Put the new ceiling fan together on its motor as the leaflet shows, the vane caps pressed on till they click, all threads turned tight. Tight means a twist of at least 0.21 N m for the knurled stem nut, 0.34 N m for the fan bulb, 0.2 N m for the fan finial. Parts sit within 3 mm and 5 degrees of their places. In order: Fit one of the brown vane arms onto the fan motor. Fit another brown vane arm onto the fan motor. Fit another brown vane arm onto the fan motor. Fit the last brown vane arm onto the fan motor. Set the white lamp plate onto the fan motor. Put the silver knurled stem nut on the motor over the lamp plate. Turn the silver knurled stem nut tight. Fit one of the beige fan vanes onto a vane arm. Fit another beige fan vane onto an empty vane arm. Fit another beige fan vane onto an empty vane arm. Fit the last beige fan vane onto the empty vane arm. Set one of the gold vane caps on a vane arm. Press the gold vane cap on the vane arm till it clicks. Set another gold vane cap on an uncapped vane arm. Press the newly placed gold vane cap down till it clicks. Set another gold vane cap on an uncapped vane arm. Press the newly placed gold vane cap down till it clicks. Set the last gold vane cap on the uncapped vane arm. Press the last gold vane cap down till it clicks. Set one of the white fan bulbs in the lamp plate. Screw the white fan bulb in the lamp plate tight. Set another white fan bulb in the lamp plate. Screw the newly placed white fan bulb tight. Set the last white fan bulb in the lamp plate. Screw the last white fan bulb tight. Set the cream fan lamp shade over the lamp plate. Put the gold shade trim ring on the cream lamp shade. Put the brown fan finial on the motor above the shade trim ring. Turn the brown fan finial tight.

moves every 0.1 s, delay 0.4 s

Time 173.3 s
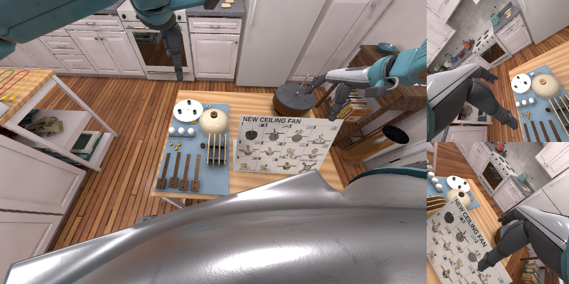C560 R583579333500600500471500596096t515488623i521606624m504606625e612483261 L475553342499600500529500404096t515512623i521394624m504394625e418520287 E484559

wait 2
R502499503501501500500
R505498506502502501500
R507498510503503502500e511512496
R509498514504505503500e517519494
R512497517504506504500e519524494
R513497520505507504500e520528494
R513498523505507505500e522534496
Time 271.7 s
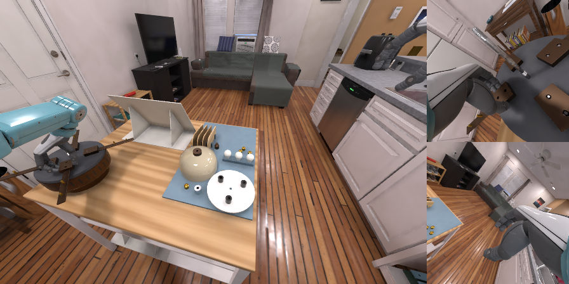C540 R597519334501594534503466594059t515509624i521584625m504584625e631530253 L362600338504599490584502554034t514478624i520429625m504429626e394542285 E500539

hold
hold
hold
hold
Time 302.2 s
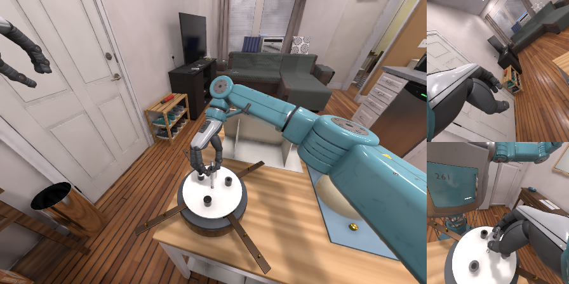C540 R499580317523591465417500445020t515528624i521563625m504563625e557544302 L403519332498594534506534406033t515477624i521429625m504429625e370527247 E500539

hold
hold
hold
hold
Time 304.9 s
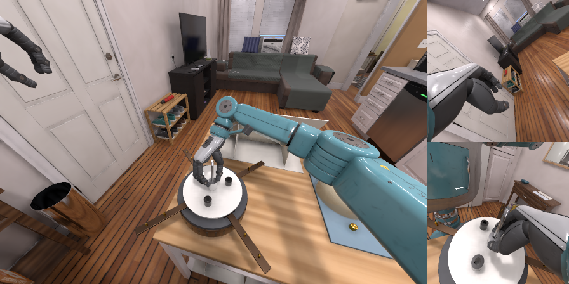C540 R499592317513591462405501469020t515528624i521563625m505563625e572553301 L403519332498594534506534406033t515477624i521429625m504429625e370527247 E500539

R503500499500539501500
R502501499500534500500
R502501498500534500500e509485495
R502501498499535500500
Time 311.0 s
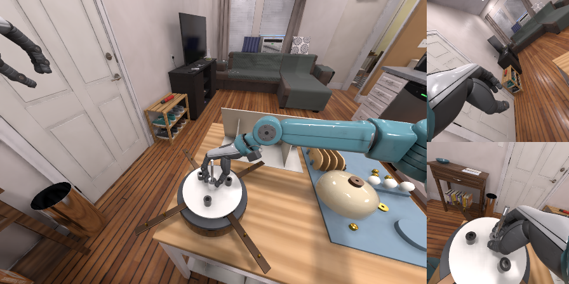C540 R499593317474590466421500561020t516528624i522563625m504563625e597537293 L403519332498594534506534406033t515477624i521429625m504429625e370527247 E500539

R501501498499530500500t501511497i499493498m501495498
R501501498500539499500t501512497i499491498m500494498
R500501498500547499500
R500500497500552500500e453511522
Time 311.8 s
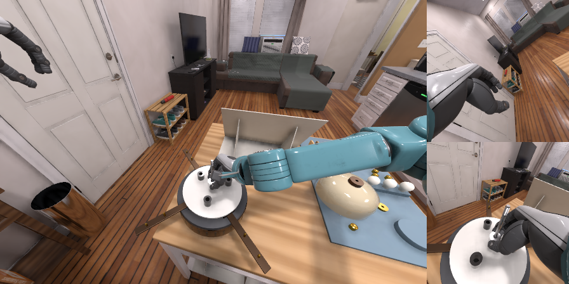C540 R499593317457590504512501599020t515529624i521563625m504564625e589540297 L403519332498594534506534406033t515477624i521429625m504429625e369527247 E500539

R500500499t501511497i500494498m500496499
Rt501509498i500496498m500497499
hold
Rt501507498i500496499
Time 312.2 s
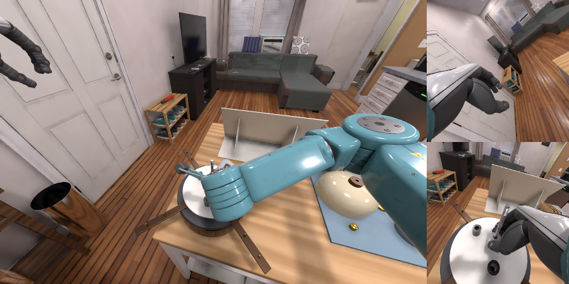C540 R499593317465590526561500579020t515529624i521563625m504564625e570543302 L403519332498594534506534406033t515477624i521429625m504429625e370527247 E500539

Rt500503500i500498500m500499500
R500500500500499500500t500499500i500500501m500501500
R501500501500488500500t500499500i500501500
R501500502500474500500t500498500i500502500m500502500e535491494
R502500503500460500500t500498500i500502500m500502500
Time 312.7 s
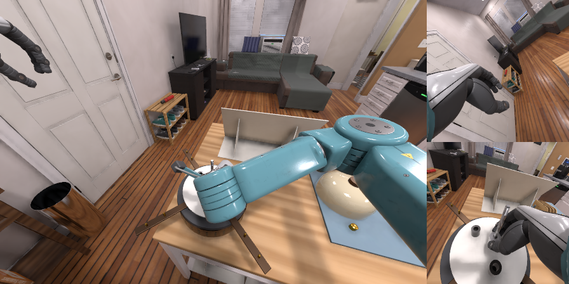C540 R499593317466590527562500579021t515528624i522564625m504564625e569543302 L403519332498594534506534406033t515477624i521429625m504429625e370527247 E500539

R501500503500450500500t499497500i500503500m500503500e562490480
R501501503500446500500
R500500503500447501500t500499500i500503500m500503500e543486478
R500499503500456501500m500502500e522478486
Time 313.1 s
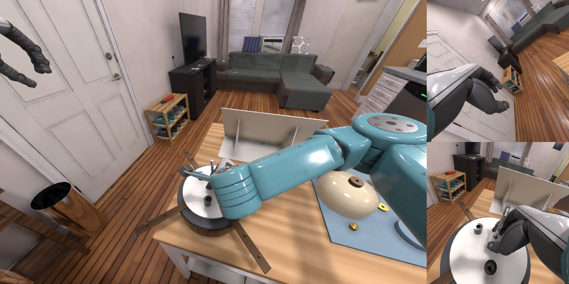C540 R499593317459590513532500595026t515525624i522566626m504566626e582541300 L403519332498594534506534406033t515477624i521429625m504429625e370527247 E500539

R499497503500466502500
R499499502500472501500
R499499503500474501500
R499499503501474500500e495509504
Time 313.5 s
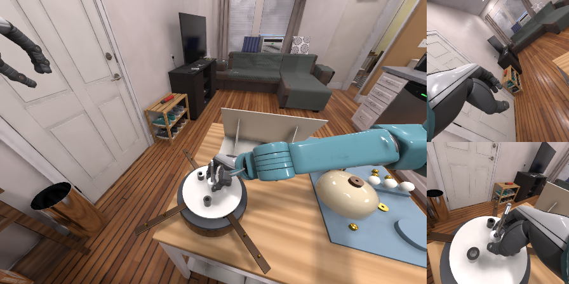C540 R499594317461590482460501592030t514524624i522569626m504569626e599535292 L403519332498594534506534406033t515477624i521429625m504429625e369527247 E500539

R498499502501472500500e496534506
R498500501500469500500e491545508
R498501500499468500500e483543509
R498501500500460500500
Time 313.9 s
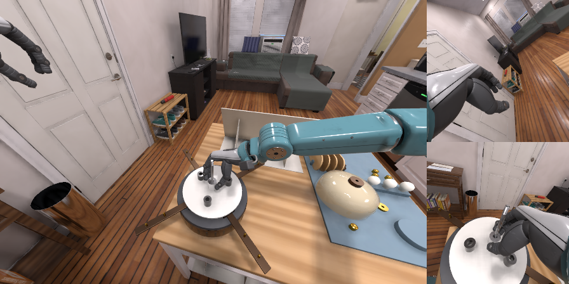C540 R499593318470590469428500570031t515524624i522569626m504570626e598532292 L403520332498594534506534406033t515477624i521429625m504429625e370527247 E500539

R497500500500451500500
R495499500500445501500
R495500499500444501500
R497500498501452500500e429490508
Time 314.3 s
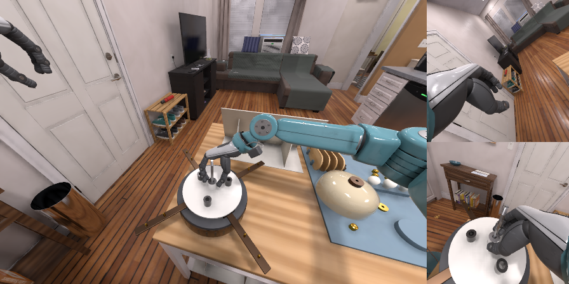C540 R499593317489590458404501527031t515524624i522569626m504570626e590548297 L403519332498594534506534406033t515477624i521429625m504429625e369527247 E500539

R498500498501462499500
R500500500501477499500
hold
R501500501
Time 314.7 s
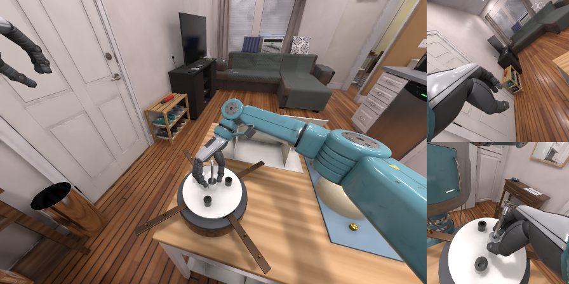C540 R499593317519590460412498453031t515524624i522569626m504570626e561550302 L403520332498594534506534406033t515477624i521429625m504429625e370527247 E500539

hold
R500500500t501502500i499497500m501498500
Rt501505500i499494500m501494500
Rt500505500i500494500
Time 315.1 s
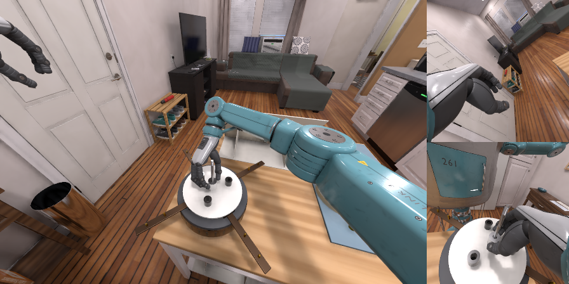C540 R499593317527590466423499436031t515524624i522569626m504570626e551548302 L403520332498594534506534406033t515477624i521429625m504429625e369527247 E500539

Rt500505500i500494500m500494500
Rt500501499i500497499m500499499
Rt501506498i500494498m500498498
R501501500500501500500t501512497i499491497m500496498
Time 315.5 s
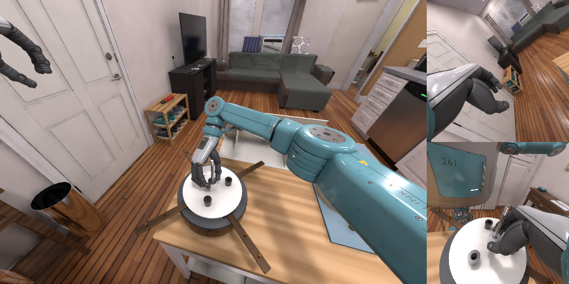C540 R499593317527590466423499436024t515527624i521566626m504566626e551548302 L403520332498594534506534406033t515477624i521429625m504429625e370527247 E500539

R501500501500511500500t501515496i499489497m500495498
R502500501500524500500e540501502
R503500502500539500500m500496499
R504500502500550500500
R504501501500555500500t503513497e576498484
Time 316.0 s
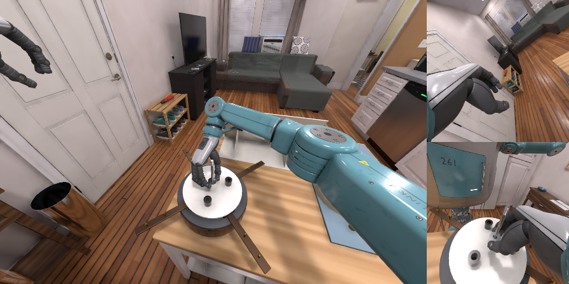C540 R499593317526590464419500441021t515528624i521564626m504564625e554549302 L403520332498594534506534406033t515477624i521429625m504429625e370527247 E500539

R504501500500555500500e567487480
R503500500500548501500e550479481
R503500499500538501500
R502501499500532500500e518471490
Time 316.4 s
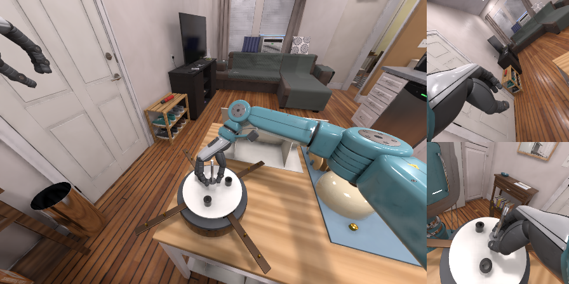C540 R499593317499590457400501504020t514529624i521564626m504564625e582549299 L403519332498594534506534406033t515477624i521429625m504429625e369527247 E500539

R502501499500530500500
R502500498500528500500e505468494
R501501498499526500500
R500501498499526500500
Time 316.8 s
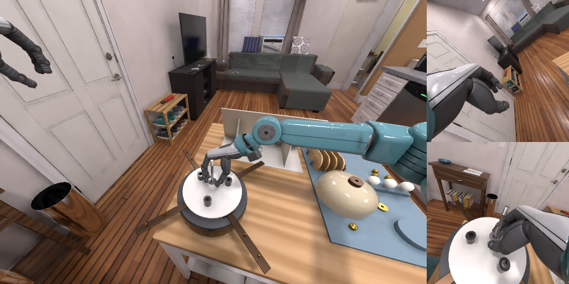C540 R499593317474590465420500560020t515529624i521564626m504563625e597539293 L403520332498594534506534406033t515477624i521429625m504429625e369527247 E500539

R501501498499527500500
R500501497499535500500
R500501497500544500500e477515514
R500501497500551500500
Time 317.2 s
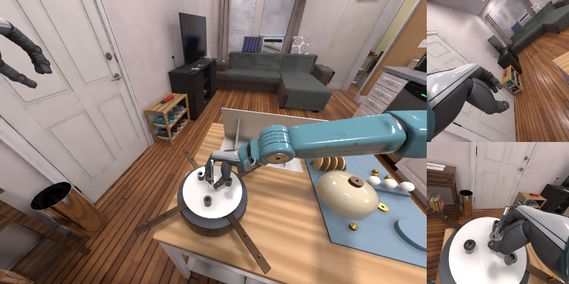C540 R499593317463590477448500586020t515529624i521564626m504564625e599531291 L403520332498594534506534406033t515477624i521429625m504429625e370527247 E500539

R499501497500555500500e440510524
R498500497500550500500
R498500498500541499500
R499500499500527499500e462507507
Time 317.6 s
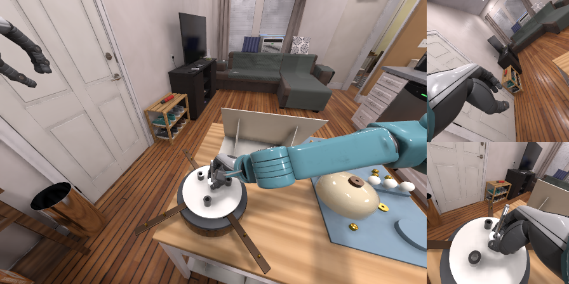C540 R499593317456590502505501600020t515529624i521564626m504564625e591537296 L403519332498594534506534406033t515477624i521429625m504429625e369527247 E500539

R499500500500512499500
hold
R500500500
Rm500497499
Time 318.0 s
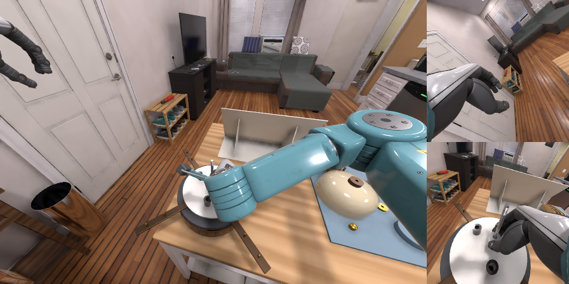C540 R499593317464590526560501580020t514529624i521564626m504564625e570541302 L403520332498594534506534406033t515477624i521429625m504429625e370527247 E500539

Rt502506499i500495499m500499500
Rt500499500i500501500m500501500
R500500501500492500500
R500501502500479500500t500498500i500502500m500502500
R501501503500464500500t500498500i500502500m500502500e547491489
R501500503500452500500t500497500i500503500m500503500
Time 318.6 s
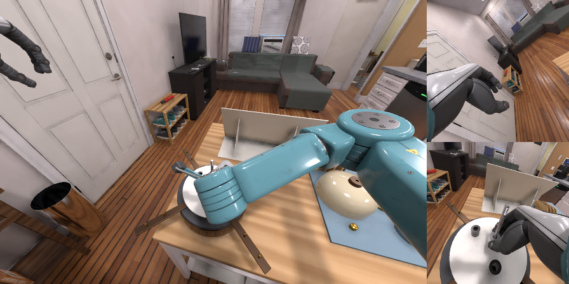C540 R499593317465590527562500579021t514529624i521564626m504564625e569540302 L403519332498594534506534406033t515477624i521429625m504429625e370527247 E500539

R501500503500447500500t500496500i500503500m500503500e560490477
R501500503499447500500
R500499503500454501500t501499500i500502500
R499498503500465502500t501501500i500501499e511478491
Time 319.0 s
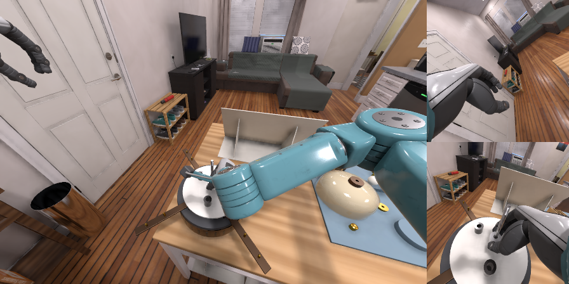C540 R499593317458590512528500596026t514526624i521567626m504566625e586538298 L403520332498594534506534406033t515477624i521429625m504429625e370527247 E500539

R500499502500473501500
R499499502500476500500
R499500503500477500500
R499499504501476500500i500499500e500519504
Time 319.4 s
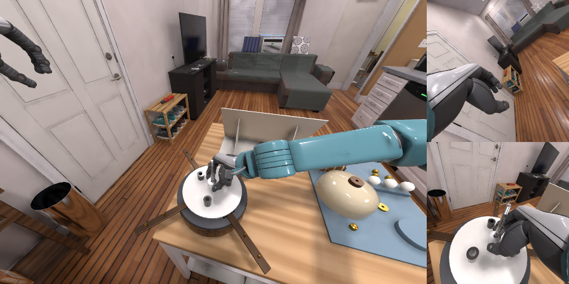C540 R499593317461590482459501591031t514523624i521570626m504569625e599531292 L403519332498594534506534406033t515477624i521429625m504429625e369527247 E500539

R498500501500473501500e501542506
R499500500500470500500e493549508
R498500500500468500500e483543509
R497501500500460500500
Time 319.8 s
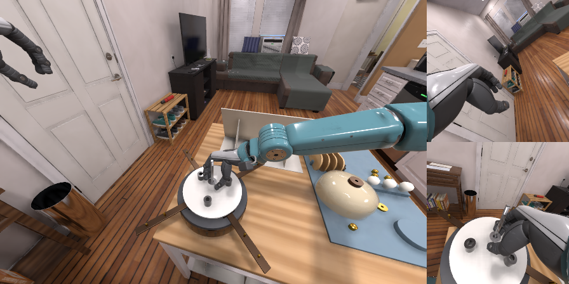C540 R499594317468590470433501574030t515524624i521570625m504569625e597527292 L403520332498594534506534406033t515477624i521429625m504429625e370527247 E500539

R496501500500450501500
R496500500500445501500
R497500499501445500500
R497499498501453500500e430491507
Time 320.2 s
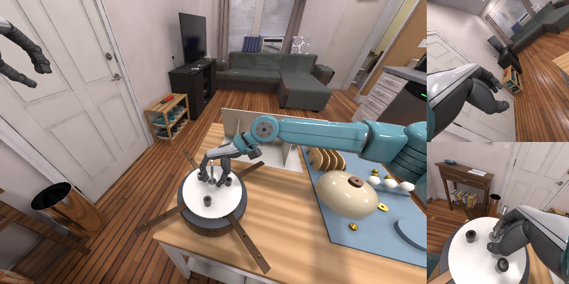C540 R499593317486590459406501534030t515524624i521569625m504569625e589547297 L403520332498594534506534406033t515477624i521429625m504429625e369527247 E500539

R498500498501463499500
R500499500501479499500
R500500501501492499500
R501500501
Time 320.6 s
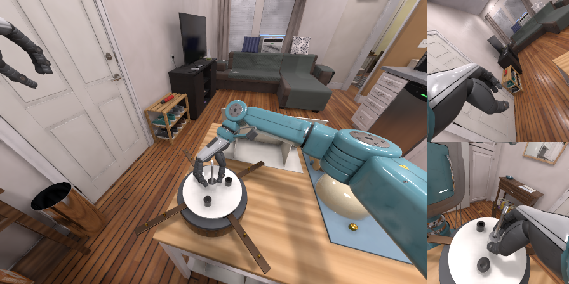C540 R499593317517590460409498458030t515524624i521569625m504569625e560549302 L403520332498594534506534406033t515477624i521429625m504429625e370527247 E500539

hold
Rt500502500i500499500m500498500
Rt500505500i500496500m500495500
hold
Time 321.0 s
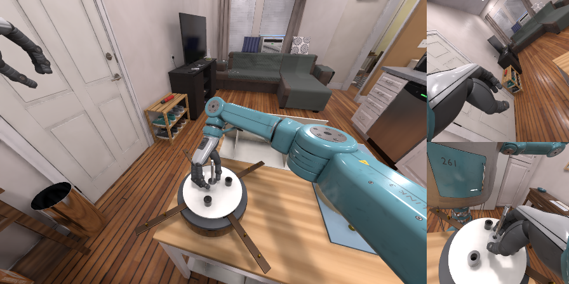C540 R499593317527590466423499436030t515524624i521569625m504569625e551548302 L403520332498594534506534406033t515477624i521429625m504429625e369527247 E500539

Rt500505500i500496500m500495500
Rt500499500i500496500m500495500
Rt500502500i500499500m500499500
R500501500500502500500t501508498i500497499m501498499
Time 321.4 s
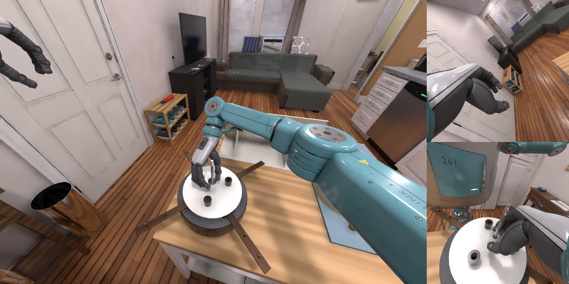C540 R499593317527590466423500436024t515527625i521566625m504565625e551548302 L403520332498594534506534406033t515477624i521429625m504429625e369527247 E500539

R501501501500513500500t501515496i500494498m501497498
R502501501500526500500t502516496i500492498m500496498e542501502
R503500501500540500500t501516496i499492498m500495498
R503500501500550500500
R504500501500555500500e574495484
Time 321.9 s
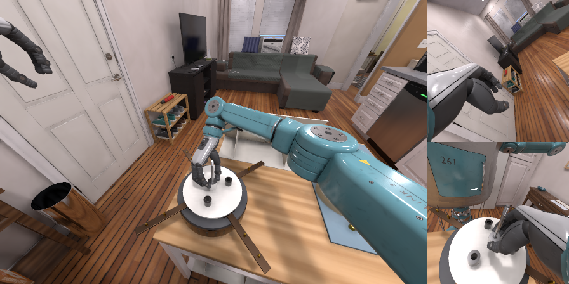C540 R499593317525590465418500442022t515528624i521564625m504564625e555548302 L403520332498594534506534406033t515477624i521429625m504429625e370527247 E500539

R504501500500555501500e565485480
R503500500500546501500e547477482
R502500500499535501500e528472487
R501501500499530500500
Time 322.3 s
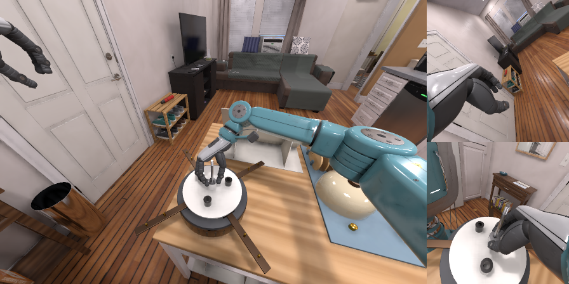C540 R499593317498590457400501506021t515529624i521564625m504564625e583548299 L403520332498594534505534406033t515477624i521429625m504429625e369527247 E500539

R501501500500529500500
R501501499500527500500e507481494
R501501499499526500500
R501501499499526500500t502513496
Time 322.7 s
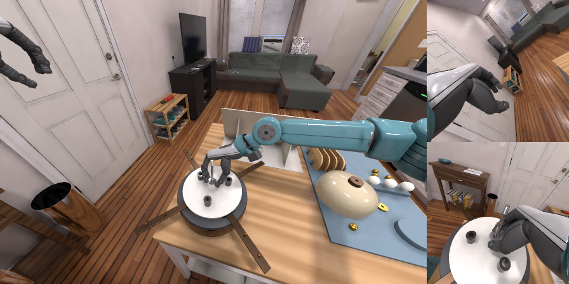C540 R499593317475590465419501559021t515529624i521564625m504564625e597536293 L403520332498594534506534406033t515477624i521429625m504429625e369527247 E500539

R500501499500527500500t502514496i500491497m500494498
R500501498500534499500
R500501498500543499500
R500501498500551500500e461514520
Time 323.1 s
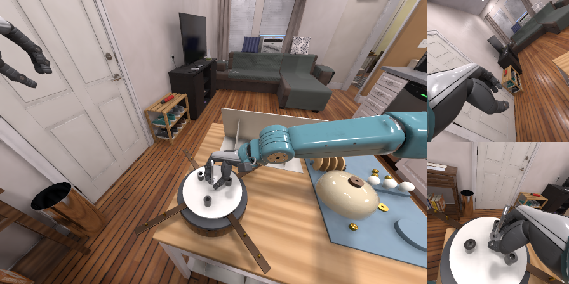C540 R500593317463590477448501585020t515529624i521564625m504564625e599532291 L403520332498594534506534406033t515477624i521429625m504429625e370527247 E500539

R499500497500555501500
R499500497501551500500e437510521
R499500498500541499500
R499500499500528499500
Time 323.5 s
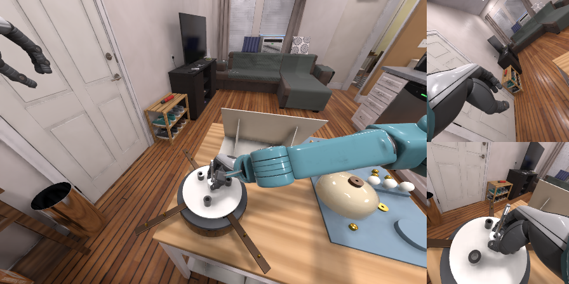C540 R499593317457590501504501600020t515529624i522564625m504564625e591538296 L403520332498594534506534406033t515477624i521429625m504429625e369527247 E500539

hold
R500500500500504499500t502510498i499495499m500496499
hold
hold
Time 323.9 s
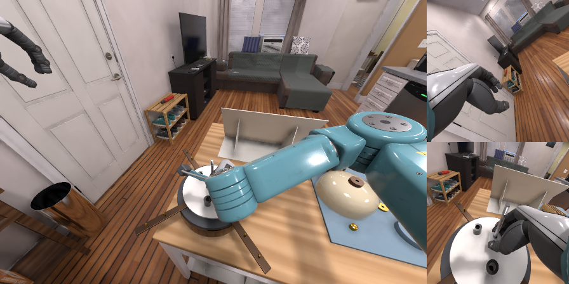C540 R499593317464590526559501580020t514529624i522563625m504564625e570542302 L403519332498594534506534406033t515477624i521429625m504429625e370527247 E500539

Rt501506499i500497499m500498499
R501500500500497500500t500500499i501500500m501500500
R501500501500486500500t500499500i500501500m500501500e518493497
R501500502500473500500t500499500i500502500m500502500
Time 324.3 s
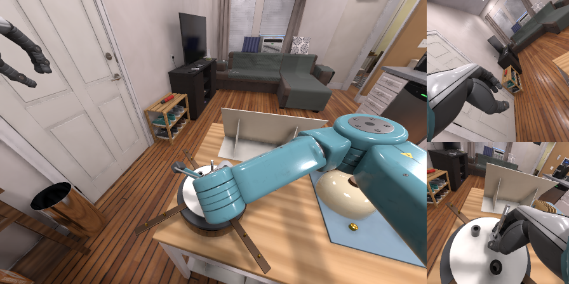C540 R499593317466590527562500578021t515528625i521564625m504564626e569543302 L403519332498594534506534406033t515477624i521429625m504429625e370527247 E500539

R501500503500459500500t500498500i500502500m500503500e554490487
R501501503499449500500t500498500i500503500m500503500
R501500503499446500500t500497500i500503500m500503500e557490476
R501500502500448501500t500498500i500502500m500503500e540484479
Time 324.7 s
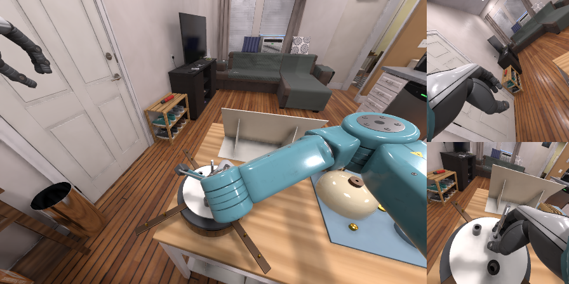C540 R499593317462590522551500586024t515526625i522565625m504565626e572542302 L403520332498594534506534406033t515477624i521429625m504429625e370527247 E500539

R499498503500457502500t500499500m500502500e520477487
R499498503500468502500i500501500
R499498503500474501500t500501500
R499500502500476500500
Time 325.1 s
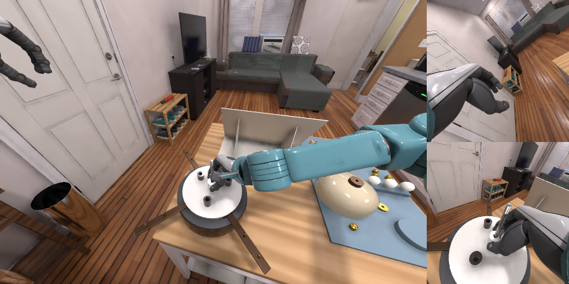C540 R499594317459590487473501596030t515524625i522568625m504569626e597536293 L403519332498594534506534406033t515477624i521429625m504429625e369527247 E500539

R499499503501476500500
R498500502501473500500e499531505
R498500501500471500500e496548507
R499500500500470501500e488547508
